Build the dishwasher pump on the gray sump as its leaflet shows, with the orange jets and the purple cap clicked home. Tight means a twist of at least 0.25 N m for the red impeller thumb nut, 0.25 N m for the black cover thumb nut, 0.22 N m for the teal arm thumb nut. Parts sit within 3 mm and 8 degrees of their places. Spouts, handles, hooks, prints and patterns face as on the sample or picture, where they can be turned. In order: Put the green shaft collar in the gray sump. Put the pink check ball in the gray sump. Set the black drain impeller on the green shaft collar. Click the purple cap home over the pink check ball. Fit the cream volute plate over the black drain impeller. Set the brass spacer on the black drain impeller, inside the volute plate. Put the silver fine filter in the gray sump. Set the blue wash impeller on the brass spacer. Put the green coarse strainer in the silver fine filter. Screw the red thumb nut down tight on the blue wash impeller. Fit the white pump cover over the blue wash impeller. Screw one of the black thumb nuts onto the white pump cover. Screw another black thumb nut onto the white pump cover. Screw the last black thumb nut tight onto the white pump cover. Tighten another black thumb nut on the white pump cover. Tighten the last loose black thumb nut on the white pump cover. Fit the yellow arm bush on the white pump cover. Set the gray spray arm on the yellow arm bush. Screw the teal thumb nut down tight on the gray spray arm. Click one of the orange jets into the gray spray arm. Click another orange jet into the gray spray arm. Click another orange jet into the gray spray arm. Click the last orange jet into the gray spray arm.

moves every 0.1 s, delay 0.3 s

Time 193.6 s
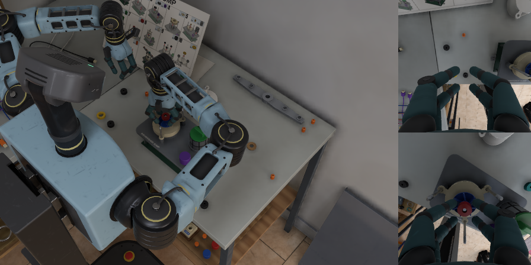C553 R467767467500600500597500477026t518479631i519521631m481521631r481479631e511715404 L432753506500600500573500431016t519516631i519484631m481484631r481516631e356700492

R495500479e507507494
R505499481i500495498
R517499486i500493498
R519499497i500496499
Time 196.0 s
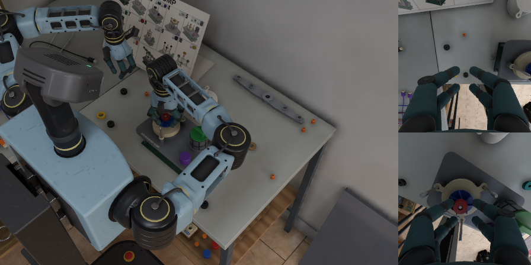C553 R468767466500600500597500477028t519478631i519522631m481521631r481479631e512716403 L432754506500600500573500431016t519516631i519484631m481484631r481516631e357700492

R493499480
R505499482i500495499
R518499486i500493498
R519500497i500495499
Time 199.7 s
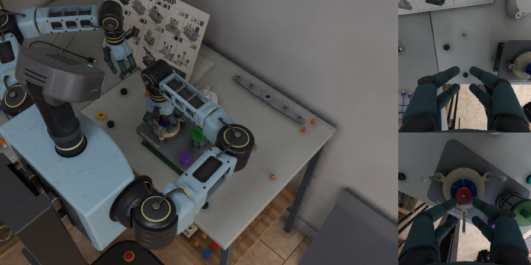C553 R467767460500600500597500477027t518478631i519521631m481521631r481479631e515716401 L432753506500600500573500431016t519516631i519484631m481484631r481516631e356700492

R506500515
R506500518t501504499
R496500517t501506499
R484500512
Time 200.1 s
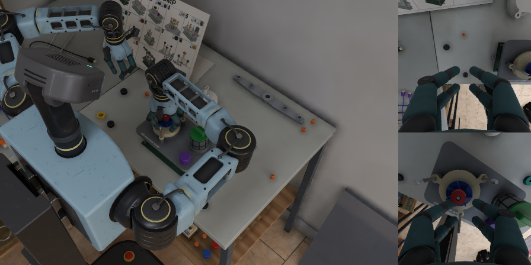C553 R469767462500600500597500477031t518474632i519521631m481521631r481479631e515715401 L431753505500600500573500431016t519516631i519484631m481484631r481516631e356700492

R482500500t501507499e487505509
R486499489t500501499e497506501
R491499482500500500500t500499500e504506496
R493499480e506504495
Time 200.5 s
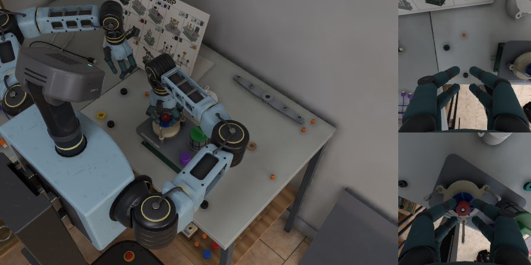C553 R467767467500600500597500477025t519480631i519521631m481521631r481479631e511715404 L432754506500600500573500431016t519516631i519484631m481484631r481516631e357700492

R505500481e512501491
R517500486i500494499e515501488
R519500497
R514499508i500499500
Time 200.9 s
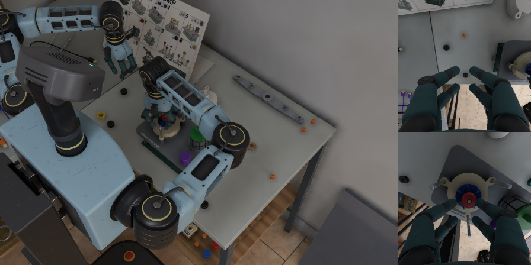C553 R465767462500600500597500477030t519479631i519525631m481521631r481479631e513717402 L432753506500600500573500431016t519516631i519484631m481484631r481516631e356700492

R509500514
R507500517
R497500516t500505499
R485500512t500507499
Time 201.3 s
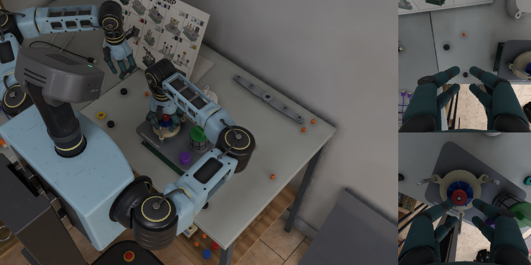C553 R469767462499600500597500477031t518474632i519521631m481521631r481479631e515716401 L431753505500600500573500431016t519516631i519484631m481484631r481516631e356700492

R482500501t500506499
R486499490t500502500
R490499482t500499500
R493499479
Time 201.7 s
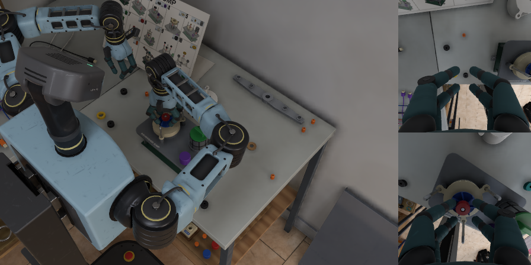C553 R467767467500600499597500477026t518479631i519521631m481521631r481479631e511716404 L432754506500600500573500431016t519516631i519484631m481484631r481516631e357700492

R505499481i500495499
R517500486i500494499
R519500497
R514500508i500499500
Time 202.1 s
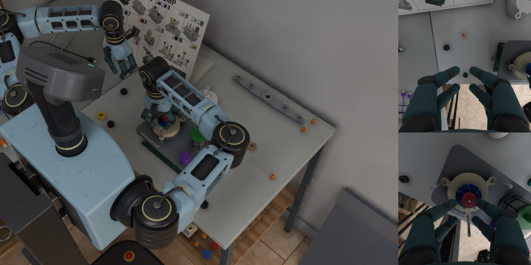C553 R465767461500600500597500477030t518479631i519525632m481521631r481479631e513716402 L432753506500600500573500431016t519516631i519484631m481484631r481516631e356700492

R509500515
R507500518
R496500516t501505499
R485500511t501507499
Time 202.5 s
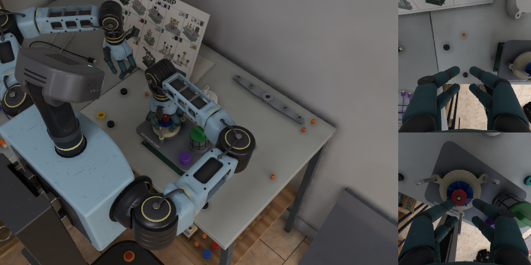C553 R469767461499600500597500477030t518475632i519521631m481521631r481479631e516716400 L432753505500600500573500431016t519516631i519484631m481484631r481516631e356700492

R483499500
R487499489t500501500
R490499482t500499500
R493499480
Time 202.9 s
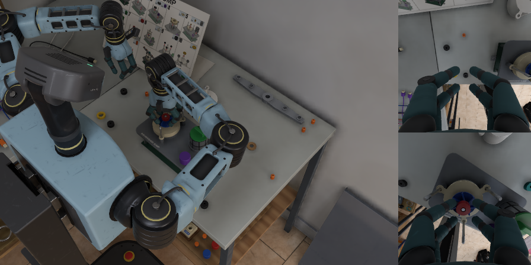C553 R467767467500600499597500477026t519479631i519521631m481521631r481479631e512716403 L432754506500600500573500431016t519516631i519484631m481484631r481516631e357700492

R505499482
R517499487i500494498
R519500497
R513500507i500499499
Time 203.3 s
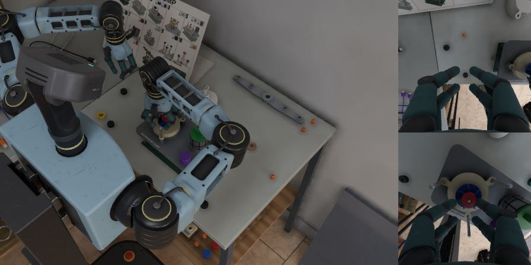C553 R465767462500600500597500477031t519479631i519526632m481521631r481479631e512716403 L432753506500600500573500431016t519516631i519484631m481484631r481516631e356700492

R509500514
R507500518i500501501
R497500518
R485500514t501506499
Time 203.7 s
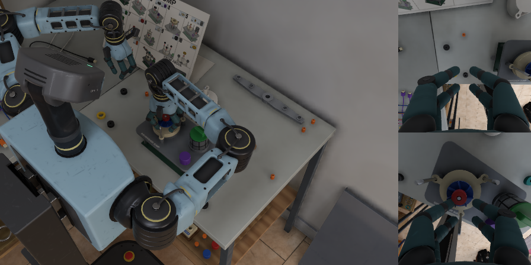C553 R469767462499600500597500477030t518475631i519521630m481521631r481479631e515716401 L432753505500600500573500431016t519516631i519484631m481484631r481516631e356700492

R483500501t500506499
R487499489t500502500
R490498481t500499500
R492499479t500499500
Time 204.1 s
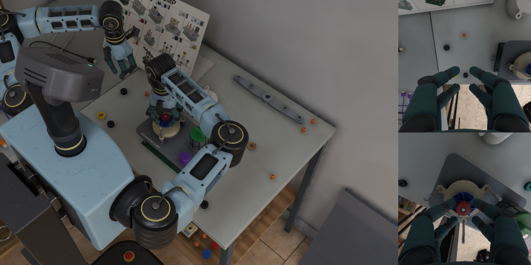C553 R467767467500600499597500477027t519479631i519522631m481521631r481479631e511716404 L432754506500600500573500431016t519516631i519484631m481484631r481516631e357700492

R498499483i500495499
R506500489500499500500t500498500i500495498m500502500r500498500
R512499500500494500500
R512499508500487500500i500500499
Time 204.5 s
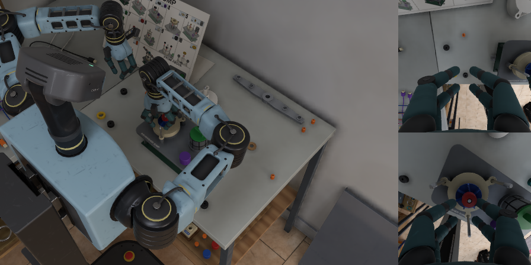C553 R464767461500600500597500477030t519478631i519525632m481521631r481479631e513716403 L432753505500600500573500431016t519516631i519484631m481484631r481516631e356700492

R509499509500482500500i500501500
R506499505500480500500
R504500501500479500500
R503500499500480500500
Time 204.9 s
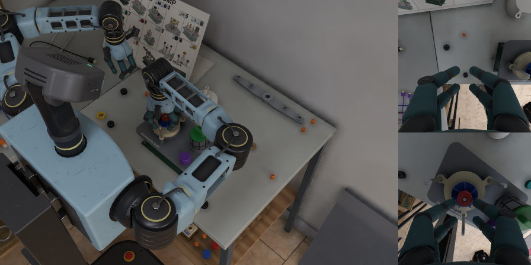C553 R467767463500600500599500487030t519476631i519522630m481523631r481477631e514715402 L432753506500600500573500431016t519516631i519484631m481484631r481516631e356700492

R503501499500486500500
R502500499500492500500
hold
hold
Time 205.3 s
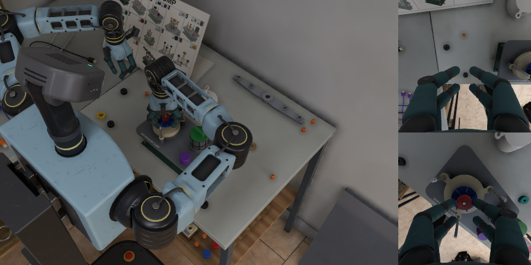C553 R468767463500600500600500507030t519476631i519523631m481523631r481477631e514715402 L432753506500600500573500431016t519516631i519484631m481484631r481516631e356700492

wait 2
R499500498t500512500i500489500m500489500r500511500
Rt500508498i500489497m500488497r500511497
Rt500501500i500497500m500497500r500503500
Ri500501500m500496500r500504500
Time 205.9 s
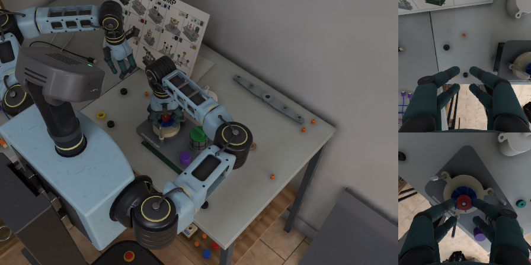C553 R469767464500600500599500511029t519477631i519523631m481523631r481477631e514715402 L432753506500600500573500431016t519516631i519484631m481484631r481516631e356700492

Rr500502501
Rm500497501r500503501
Rt500508497i500488496m500491496r500509496
Rt500520491i500470485m500474485r500526485
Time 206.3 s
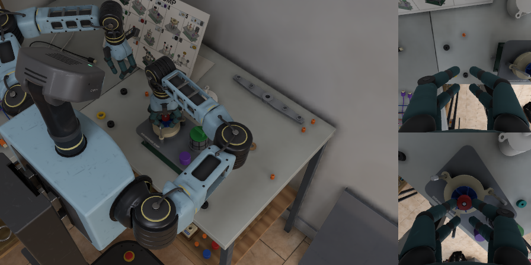C553 R469767464500600500599500511023t519480631i519519631m481515630r481485630e514715402 L432753506500600500573500431016t519516631i519484631m481484631r481516631e356700492

Rt500530484i500458472m500463472r500537472
Rt500530483i500457469m500467473r500532473
R499499498500504500500i500457469m500468474r500532474
R498499498500512500500
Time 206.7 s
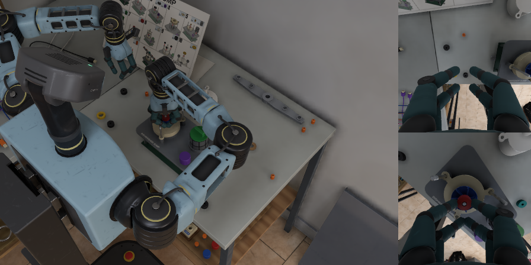C553 R469767464500600500599500511018t519483630i519517630m481505627r481495627e514715402 L432753506500600500573500431016t519516631i519484631m481484631r481516631e356700492

R497499498501519500500t500529484
R496499498501524500500
R496499499501526500500
R496499499500527500500
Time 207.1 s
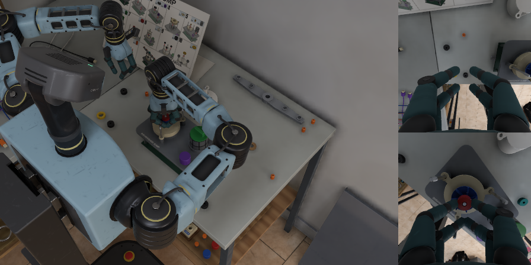C553 R468767464500600500600500502018t518483629i519517630m481505627r481495627e514715402 L432753506500600500573500431016t519516631i519484631m481484631r481516631e356700492

R496498499500527500500e496506502
R496498499500527500500
R496499500500526500500
R497499501501526500500
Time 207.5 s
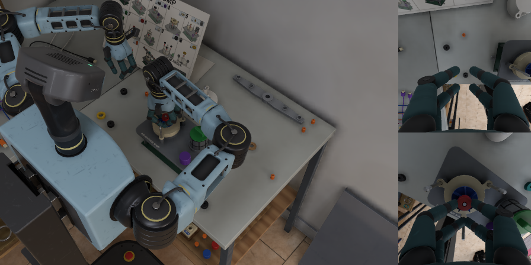C553 R467767464500600500597500474018t518483629i519517630m481505627r481495627e513716403 L432753506500600500573500431016t519516631i519484631m481484631r481516631e356700492

R497499502501526500500
R498499502501527500500
R498499502500524500500
R499499501500519500500
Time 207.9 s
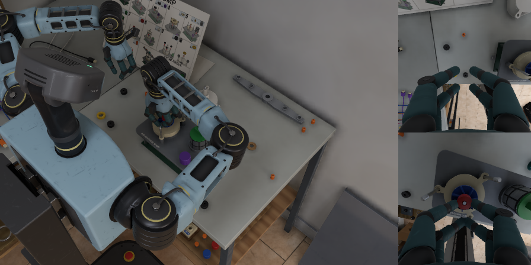C553 R465767464500600500586500448017t517483629i519517630m481505627r481495627e512717403 L432753505500600500573500431016t519516631i519484631m481484631r481516631e356700492

R499499500500514500500
R499499499501511500500
R499499499501510500500
R500499499501509500500
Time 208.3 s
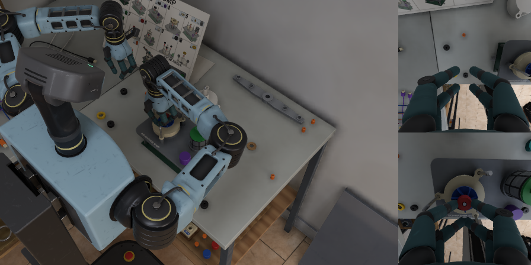C553 R465767465500600499572499430017t517483629i519517630m481505627r481495627e511717404 L432753506500600500573500431016t519516631i519484631m481484631r481516631e356700492

R500499499500509500500
R500499499500509500500
R499499500500510500500i499457468
R499499500500510500500i499457468
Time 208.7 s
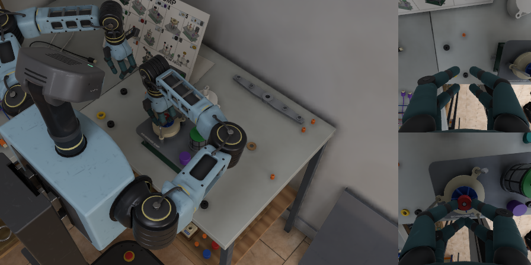C553 R465767465500600500565500424017t517483629i519517630m481505627r481495627e511718404 L432753506500600500573500431016t519516631i519484631m481484631r481516631e356700492

R500499499501510500500i499457468
R500499499501510500500i498457468
R500499499501510500500i498457468
R500499500500510500500i498457468
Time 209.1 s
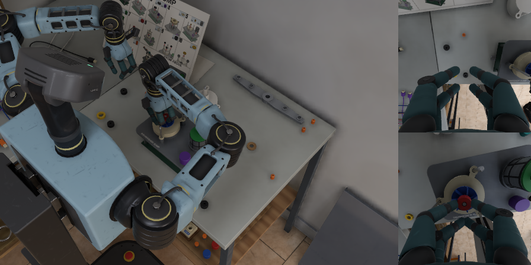C553 R464767465500600500557499418017t517483629i519517630m481505627r481495627e510718404 L432753506500600500573500431016t519516631i519484631m481484631r481516631e356700492

R500498500500510501500i498457468
R500498500500510501500i498457468
R500499499500510500500i498457468
R499499499500510500500t502529485i498457468
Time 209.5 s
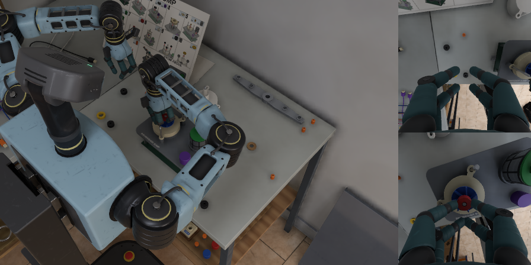C553 R464767466500600500549500413017t517483629i519517630m481505627r481495627e510718405 L432753506500600500573500431016t519516631i519484631m481484631r481516631e356700492

R499499499500510500500i498457468
R499499499501510500500i498457468
R500499500501510500500i497457468
R500499500501510500500i497457468
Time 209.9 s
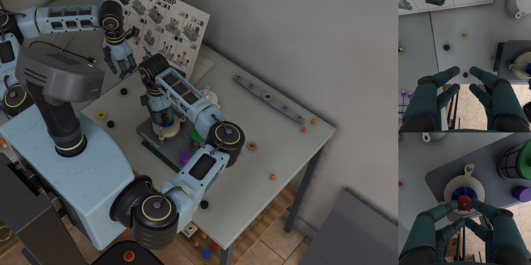C553 R464767466500600499541500409017t517483629i519517630m481505627r481495627e509718405 L432754506500600500573500431016t519516631i519484631m481484631r481516631e356700492

R500499498500500500500i497457468
R500499498500497500500i497457468
Ri497457468
Ri497457468
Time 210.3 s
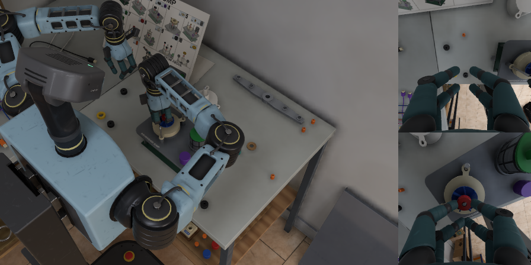C553 R464767467500600500534500406017t517483629i519517630m481505627r481495627e509718405 L432753506500600500573500431016t519516631i519484631m481484631r481516631e356700492

Ri497457468
Rt501525488i498461474m500472479r500528479
Rt501511496i498482492m500487493r500513493
Rt500499500i500501500m500501500r500499500
Rt500497500i500503500m500503500r500497500
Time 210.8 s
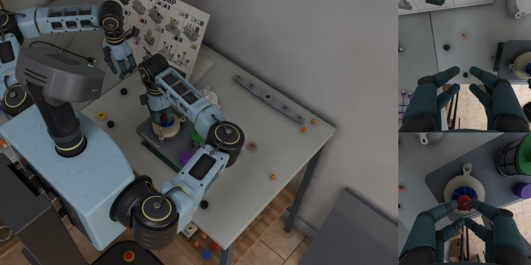C553 R464767466500600500538500407018t517483630i519517630m481505627r481495627e509718405 L432753506500600500573500431016t519516631i519484631m481484631r481516631e356700492

Rt500496500i500504500m500504500r500496500
R500500498
hold
Rt501500500m500509502r500491502
Rt501500501i500501501m500511503r500489503
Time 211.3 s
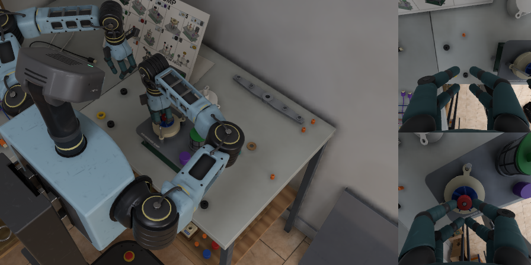C553 R464767466500600500537500407026t517479630i519521630m481509627r481491627e509718405 L432753506500600500573500431016t519516631i519484631m481484631r481516631e356700492

R500497498t501499501m500511503r500489503
R500495498i500501501m500508502r500492502
Ri500501500
R500496499
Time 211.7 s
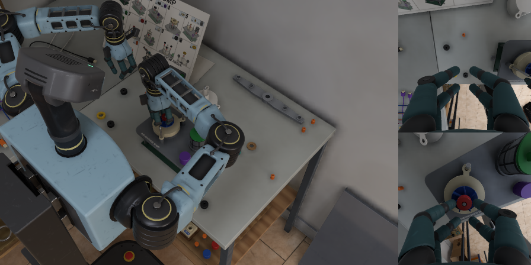C553 R464767466500600500537500407028t518478631i519522631m481518630r481482630e509718405 L432753506500600500573500431016t519516631i519484631m481484631r481516631e356700492

hold
hold
hold
R500490498 L507494498
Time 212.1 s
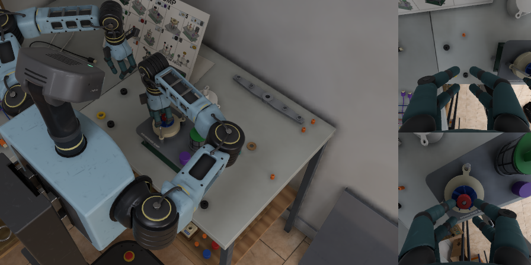C553 R464766466500600500537500407030t518477631i519523631m481523631r481477631e509718405 L432753506500600500573500431016t519516631i519484631m481484631r481516631e356700492

R501480497 L515491498t500507500i500493500m500494500r500506500
R507469492500498500500 L530495498500501500500t500510500i500490500m500490500r500510500
R515464485500496500500 L543503497i500491500
R528471474500492500500e529482479 L555511497
R539482463500489500500e539485468 L561515497500502500500
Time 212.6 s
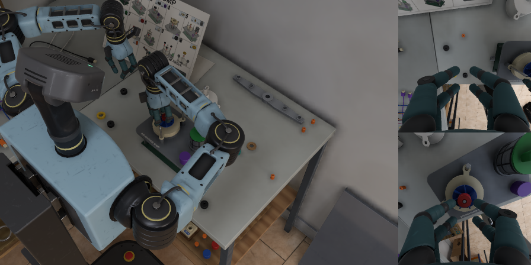C553 R464763466500600500537500407030t518477631i519523631m481523631r481477631e510715405 L434752506500600500573500431022t519520631i519481631m481481631r481519631e360698493

R546491456500487500500 L565517496
R549497452499486500500 L566519496501502499500
R550498451499486500500 L566519496
R550499450499486500500 L565519496501502499500
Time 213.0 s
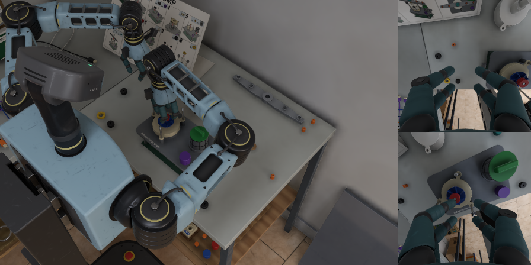C553 R472754459500600501545501411030t518477631i519523631m481523631r481477631e521711396 L451755505499600499571500430036t519526631i519474631m481474631r481526631e378696497

R550499450499485500500 L565518496
R550499451499485500500 L564518496501502499500
R547499454499486500500 L560518496
R542499459499488500500 L554517497
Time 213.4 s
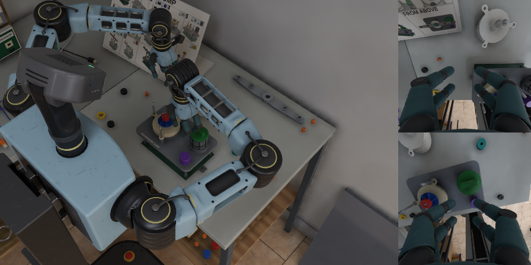C553 R488754444500600501558501418030t518477631i519523631m481523631r481477631e533711379 L471761505499600499570500429036t519526631i519474631m481474631r481526631e399698497

R533500467499491500500 L542514498501501498500
R523500476499493500500 L530511499
R513500486 L516507499
R506499493
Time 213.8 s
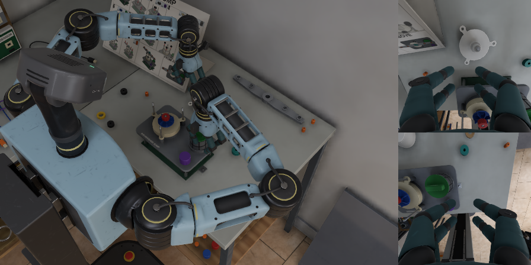C553 R503753430499600501569501428030t518477631i519523631m481523631r481477631e539712361 L490767504499600499569500428036t519526631i519474631m481474631r481526631e417702491

R501499497 L501501500
hold
L499500500500500500500
hold
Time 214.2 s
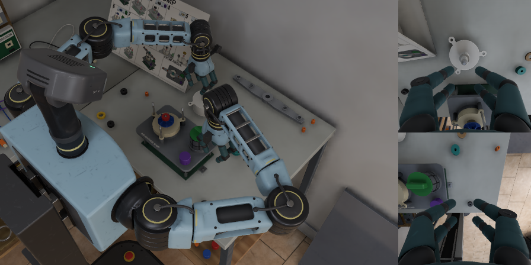C553 R508753425499600500572501431030t518477631i519523631m481523631r481477631e539712356 L497769503500600500569500427036t519526631i519474631m481474631r481526631e421704488

L499499499
hold
hold
hold
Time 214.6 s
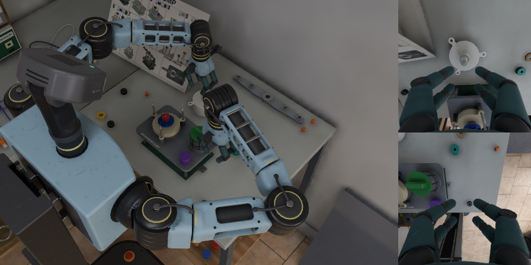C553 R508753425499600500572501431030t518477631i519523631m481523631r481477631e539712356 L497769504500600500569500427036t519526631i519474631m481474631r481526631e422704488

R498500501
hold
hold
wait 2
L499507501
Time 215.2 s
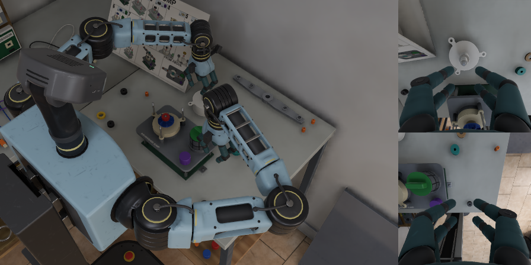C553 R507753425499600500572500431030t518477631i519523631m481523631r481477631e539712357 L497769503500600500569500427036t519526631i519474631m481474631r481526631e422704488

L499514502
L499519502
L499521501
L499521500
L499521499
